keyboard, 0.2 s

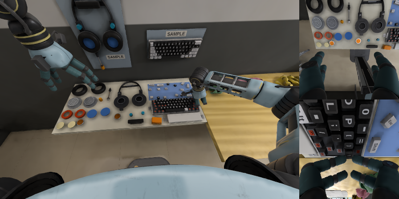R 310 526 362, 36 93 3, -8 0 100, 10, tips 19 -13 109, 19 13 109, -19 10 108, -19 -11 108. L -265 256 250, 0 100 0, 100 0 8, 112, tips 19 66 131, 19 -66 131, -19 -66 131, -19 66 131. Camera 558, 0 82 57, 100 0 0

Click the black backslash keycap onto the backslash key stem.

R> d1 r6
